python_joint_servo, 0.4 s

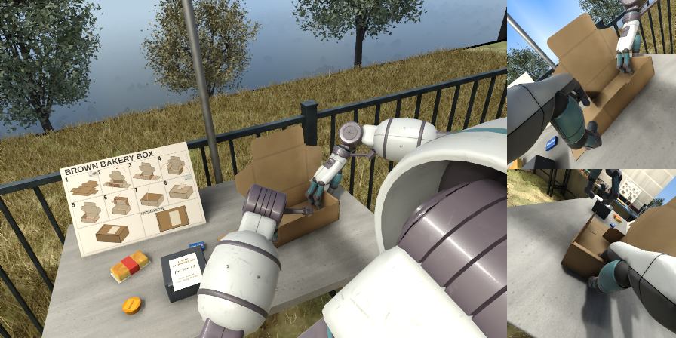R joints 75 35 -61 78 94 -69 -63, 744 -114 22, 0 2 -100, -3 100 2, 9, tips 23 68 149, 30 95 154, 6 99 154. L joints 35 41 -25 128 27 -70 26, 622 168 107, 19 -7 -98, -93 32 -20, 24, tips 24 -28 133, 25 -89 135, 8 -54 92. Torso joints 489. Base. Camera -52 454 722, 82 -30 -49, -40 -91 -10
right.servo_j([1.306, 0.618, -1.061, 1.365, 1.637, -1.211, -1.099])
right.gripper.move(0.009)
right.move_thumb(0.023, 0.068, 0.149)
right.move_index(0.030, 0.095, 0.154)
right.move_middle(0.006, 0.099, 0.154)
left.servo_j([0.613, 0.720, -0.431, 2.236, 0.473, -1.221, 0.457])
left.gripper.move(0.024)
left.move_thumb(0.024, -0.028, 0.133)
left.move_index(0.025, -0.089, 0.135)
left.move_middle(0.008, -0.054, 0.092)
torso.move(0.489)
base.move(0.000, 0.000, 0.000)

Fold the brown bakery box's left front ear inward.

right.servo_j([1.312, 0.639, -1.078, 1.355, 1.646, -1.209, -1.121])
right.gripper.move(0.005)
right.move_thumb(0.023, 0.069, 0.148)
right.move_index(0.029, 0.091, 0.154)
left.servo_j([0.615, 0.720, -0.431, 2.235, 0.474, -1.223, 0.456])
left.move_thumb(0.025, -0.028, 0.133)
